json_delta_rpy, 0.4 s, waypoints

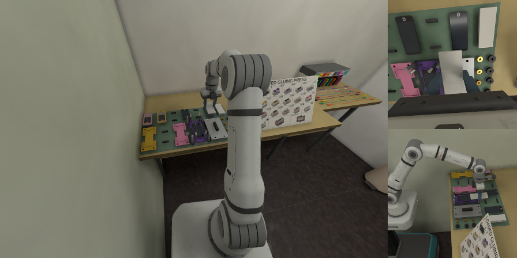R 649 -22 982, 0 0 -100, 10 -99 0, 47. Camera 4 142 1456, 69 -7 -72, -10 -99 0

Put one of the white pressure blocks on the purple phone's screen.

{"arm": {"position": {"x": -69.4, "y": 65.0, "z": -14.1}, "rotation": {"roll": 0.2, "pitch": 0.3, "yaw": 0.0}, "grip": 0.37}}
